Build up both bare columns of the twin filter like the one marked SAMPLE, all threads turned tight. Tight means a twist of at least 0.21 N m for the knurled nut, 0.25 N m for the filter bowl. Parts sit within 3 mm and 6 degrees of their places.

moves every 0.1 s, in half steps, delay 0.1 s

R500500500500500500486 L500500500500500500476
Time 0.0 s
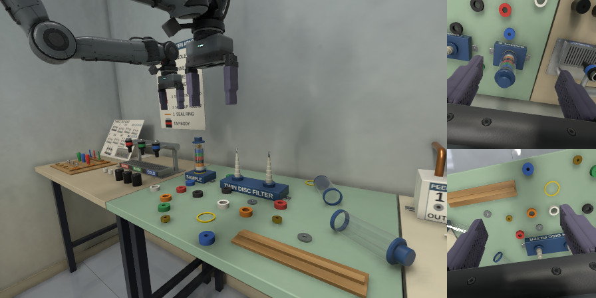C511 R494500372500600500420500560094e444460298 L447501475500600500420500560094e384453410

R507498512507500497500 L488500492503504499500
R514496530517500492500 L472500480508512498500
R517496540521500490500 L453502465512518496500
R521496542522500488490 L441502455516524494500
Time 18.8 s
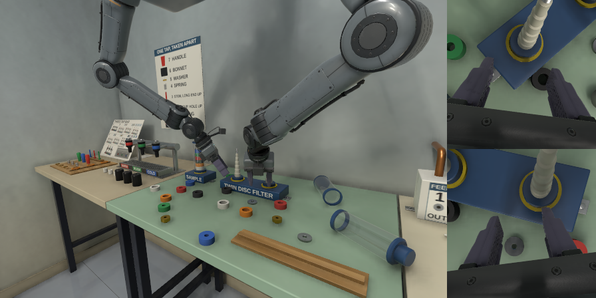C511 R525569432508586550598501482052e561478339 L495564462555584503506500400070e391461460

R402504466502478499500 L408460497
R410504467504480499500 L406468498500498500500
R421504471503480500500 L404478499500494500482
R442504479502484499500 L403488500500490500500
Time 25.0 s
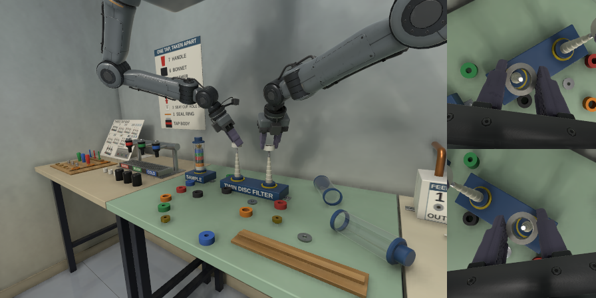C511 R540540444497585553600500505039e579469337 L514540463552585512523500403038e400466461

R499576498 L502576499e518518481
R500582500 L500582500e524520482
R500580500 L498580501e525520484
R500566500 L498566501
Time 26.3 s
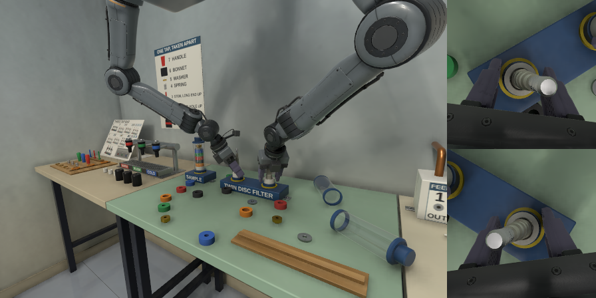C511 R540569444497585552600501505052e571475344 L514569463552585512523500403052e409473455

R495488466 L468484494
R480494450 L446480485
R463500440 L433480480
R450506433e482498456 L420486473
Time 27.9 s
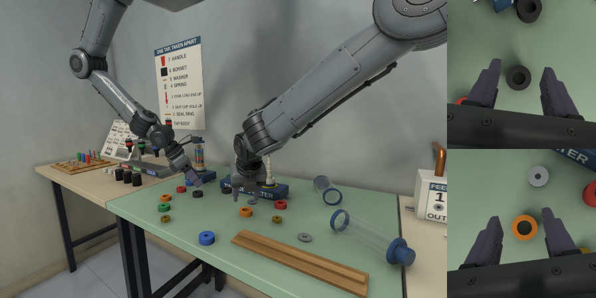C511 R515571407497585553600500506052e563473323 L474571445552585512523499403052e383460450

R500514500 L500514500
R500528500 L503526500
R500536500 L503536500
R500538503502500499460 L500540500501500502460
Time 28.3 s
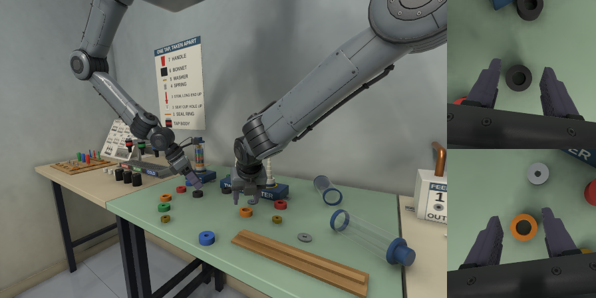C511 R515575407497585553600500505052e561474325 L474575445552585512523500403052e386462448

R500532500500500500460 L499534498501500502460
R499522498500500500460 L500522500500500500460
R502512499 L501510502
R500504500500500500460 L500502500
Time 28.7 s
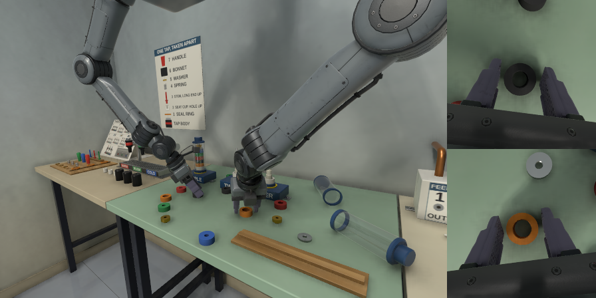C511 R515581407497585553600500505038e559475327 L474581445551585512523500403051e389465447

R500500500500500500490 L500500500500500500460
R500500500500500500490 L500500500500500500490
R500500500500500500490 L500500500500500500490
L500500500500500500490
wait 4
R500480500 L500482500
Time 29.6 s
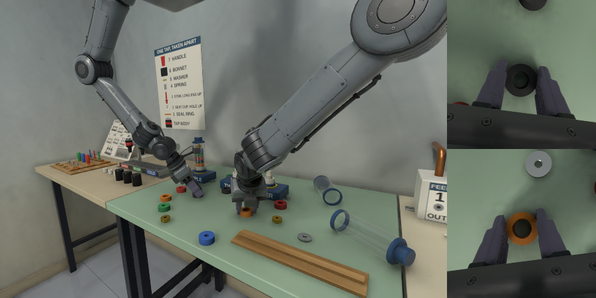C511 R515581407497585553600500505038e559475327 L474581445551585512523500403038e389465447

R500456500 L500462500
R500434500 L503444500
R501414502 L511430502
R507404510 L526420501
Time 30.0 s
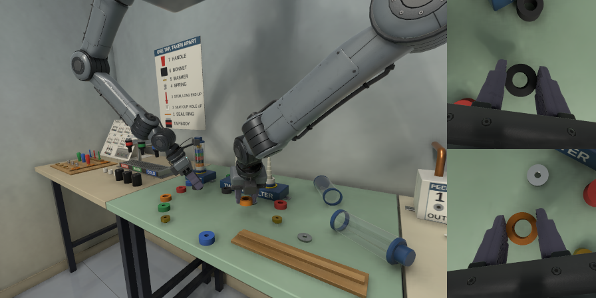C511 R515567407497585553600500505038e565472322 L475569445551585512523500403038e384460450

R513400520 L541418502
R526406538500500500500e531482492 L555426504
R535418551e530486503 L565434504
R545432564 L574438502
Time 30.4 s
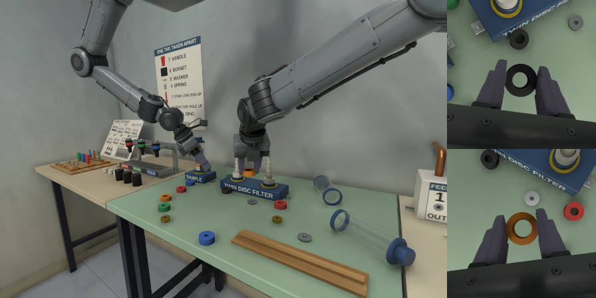C511 R520546415497585553600500506038e572467320 L487552445551585512523500403038e383458453

R551446575 L577444503
R557462583 L572450503
R558472584 L562456503
R553478578 L547464502
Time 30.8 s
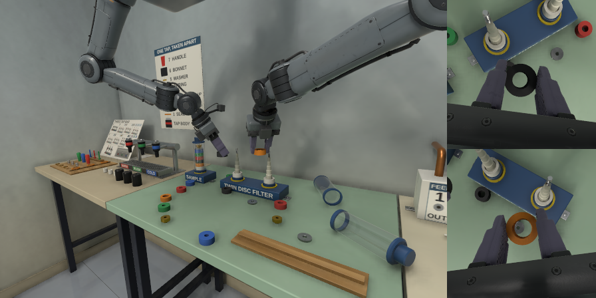C511 R532537433497585553600500505038e578467328 L503541446551585512523500403038e391463454

R546484568e500510537 L531476502
R530502547e495512526 L514488499
R515518524 L504498499
R506516508
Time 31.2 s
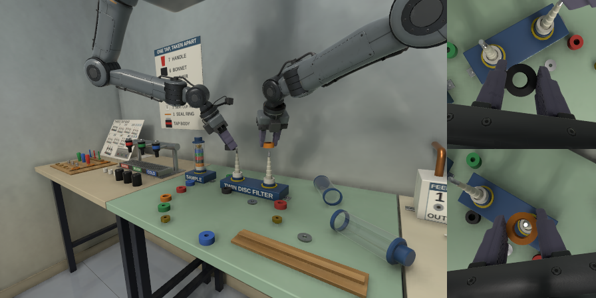C511 R539537443497585553600500506038e578469334 L507538446551585512523500403038e393465454

L500500500
hold
hold
R499514498
R500534500499500498500
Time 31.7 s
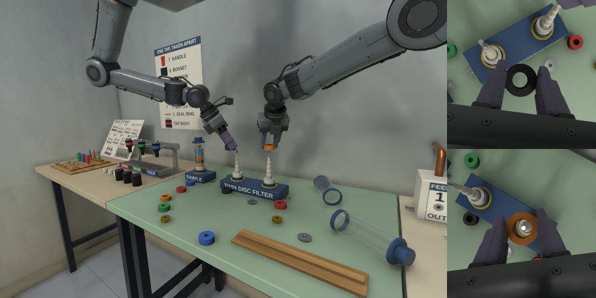C511 R540538444497585553600500506038e578470335 L507538446551585512523500403038e393465454

R498552501
R500566500
R502574499
R500572500
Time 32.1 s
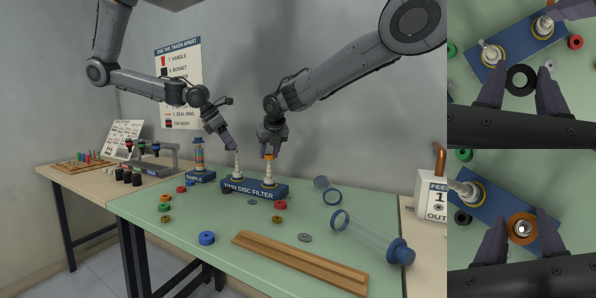C511 R540551444498585552600499506038e575472338 L507538446551585512523500403038e393465454

R499558498
R499542498500500500514
R502530499e485508506
R500522500
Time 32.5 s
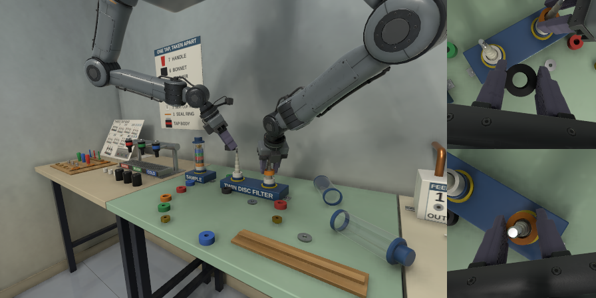C511 R540563444498585553600499506038e571474341 L507538446551585512523500403038e393465454

R499512498
hold
hold
R500500500
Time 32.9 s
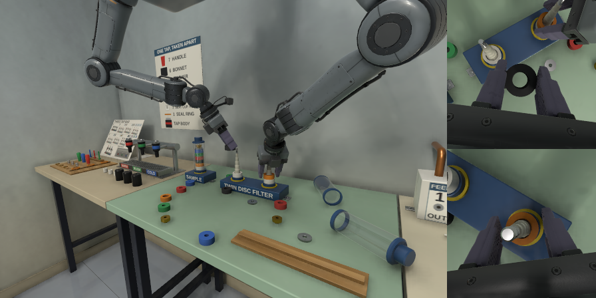C511 R540565444498585553600499506052e571474341 L507538446551585512523500403038e393465454

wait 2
R500492483
R501488462 L503500500
R509498436 L518498497
R513510420 L536496495e528522487
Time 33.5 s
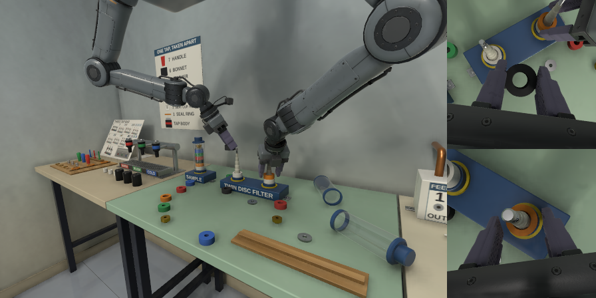C511 R540563438498585553600499506052e573472335 L508538446551585512523500403038e394466454

R515524419 L561494492e547532482
R513532428501500502500 L577492490e565538484
R512528446 L588490491e580536500
R510518463 L593488491e588530511
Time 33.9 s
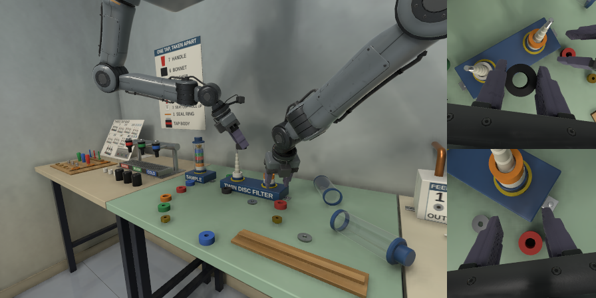C511 R543569421497585553600500505052e575468326 L522536444551585512523500403038e408474452

R504510482 L588490491e584524502
L574496489e570518490
L547510492e546512491
L522520499e522506496
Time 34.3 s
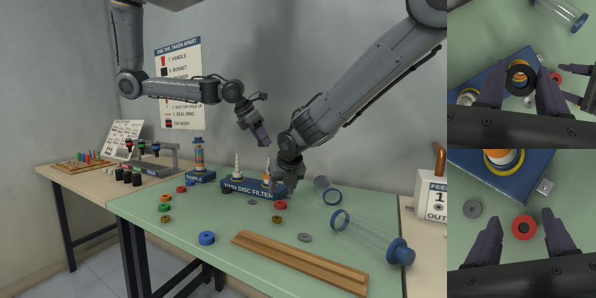C511 R544571417497585553600500506052e575467324 L540535442551585512523500403038e424478451

L506516501e507502500
hold
hold
R500512500 L502512499
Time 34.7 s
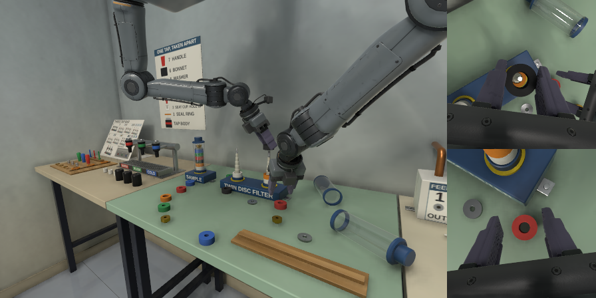C511 R544571417497585553600500506052e575467324 L542538442551585512523500403038e425478451

R500528500 L502528499
R499536498 L500546500
R499540498500500500460 L500560500500502500500e508504491
R499532498500500500460 L500562500
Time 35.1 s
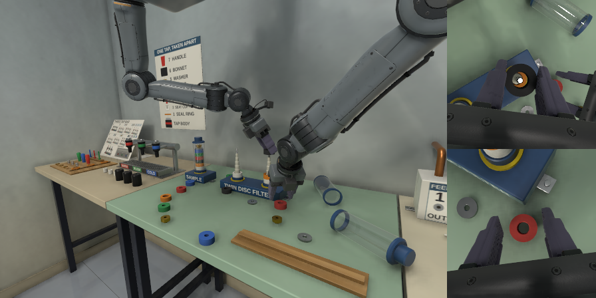C511 R544577417497585553600500505052e572470327 L542546442551585512523500403038e427479450

R500522500500500500460 L499560498
L500548500
L500534500500500500513
R499500498500500500461 L500524500
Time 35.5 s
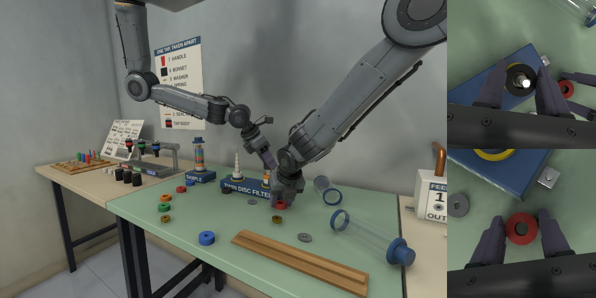C511 R544581417497585553600500505039e571471329 L542558442551585512522500402038e430479449

L500520500
hold
L500502500
hold
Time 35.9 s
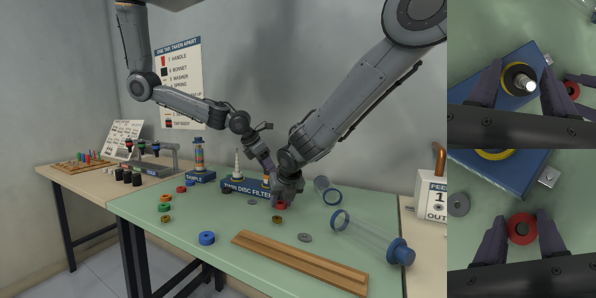C511 R544581417497585553600500505038e571471329 L542561442551585512522500402051e431480448

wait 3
R500480500 L481492494
R500456500 L460482490
R500432500 L436472485e435488503
R500414503 L421464484
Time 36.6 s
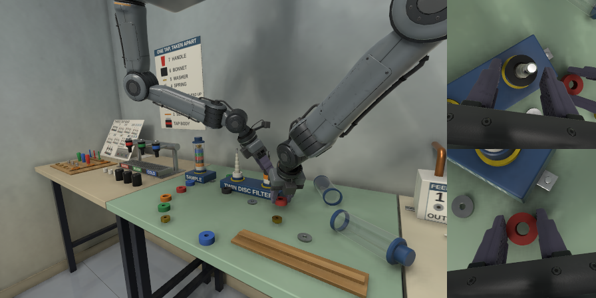C511 R544574417497585553600500505038e575468325 L536558441551585512522500402051e422478449

R497402510 L408464481
R498398521 L401470484
R498400537 L398480487
R493406550e514496509 L396490491
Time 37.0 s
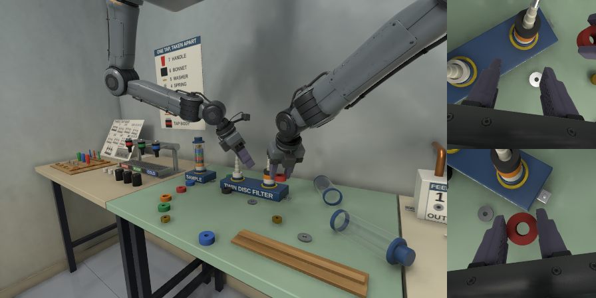C511 R543552420497585553600500505038e582461321 L515551437551585512522500402051e403471453

R489418566e504510525 L392504493
R486432575e495520544 L393516497
R489452578e489528556 L397528502
R491476574e483532558 L398536504
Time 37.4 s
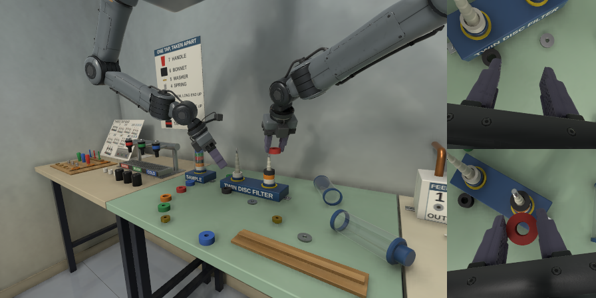C511 R541535435497585553600500505038e582465330 L491552436551585512522500402051e388461456

R495506546 L399538505
R496526518 L400540507
R500522503 L402542503
L404540505
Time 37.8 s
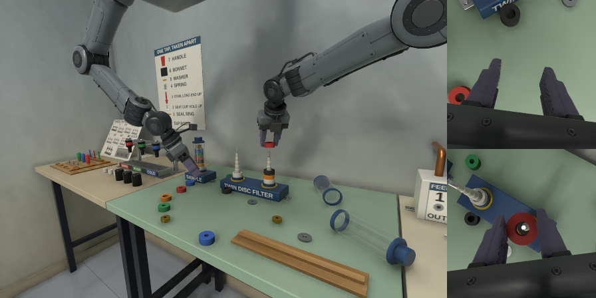C511 R539537444497585553600500506038e579469336 L469561437552585512522500402051e380453456

L408538507
L416534505
L437524502
L458516501
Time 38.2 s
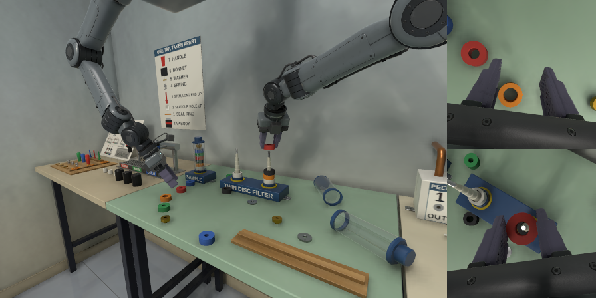C511 R540537444497585553600500505038e579469335 L449569438552585512522500402051e376449456

L480508503
hold
hold
hold
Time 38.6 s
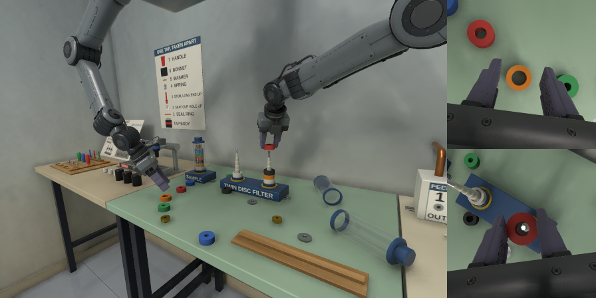C511 R540537444497585553600500505038e579469335 L445570438551585512522500402051e375449456

R500516500 L502514499
R498534501499500498500 L502528499
R498552501 L502538499
R498564501 L501540502502498499460
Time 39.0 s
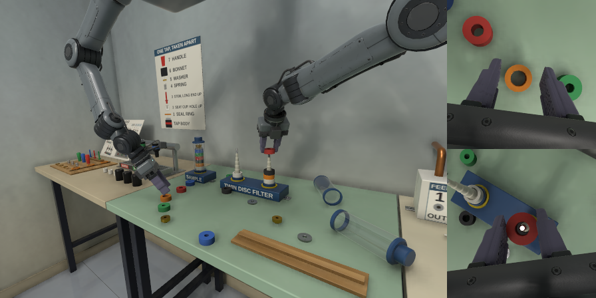C511 R540545444498585552600499505038e578470337 L445576438551585512522500402051e378453454

R500558500 L501534502502498499460
R502544499500500500514 L500522500500500500460
R500532500 L498510501
R500522500
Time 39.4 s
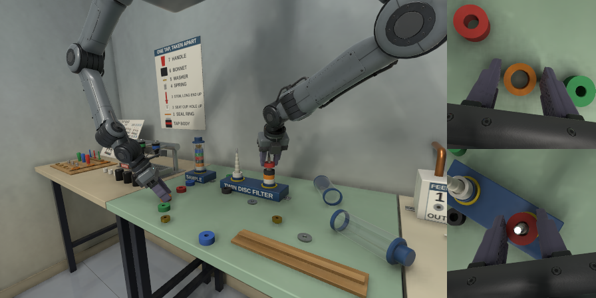C511 R540555444498585553600499505038e575472340 L445581438552585512523500403039e380456451

R500512500 L500500500500500500461
R500504500 L502500499
hold
hold
hold
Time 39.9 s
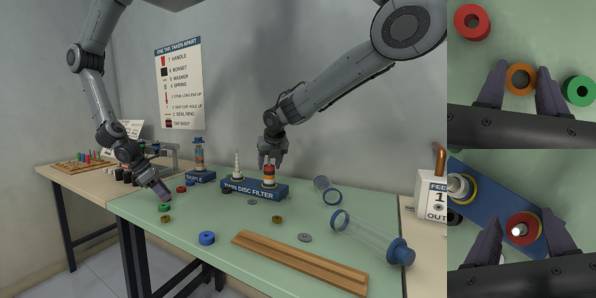C511 R540557444498585553600499505052e575472340 L445581438552585512523500403038e380456451

hold
R501490482 L500482500
R496482461 L500462500
R472484446500496500500e500488457 L501442504
R443490443500494500500 L504428512
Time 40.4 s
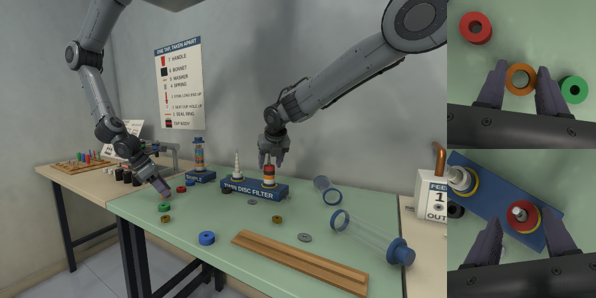C511 R537554436497585552600499507052e576470334 L446573438552585512523500403038e377451454

R416502458500492500500 L509420526
R402514479502490499500 L516418538
R395520486500488500500 L523424555
R392522486500488500500e464524535 L528434564
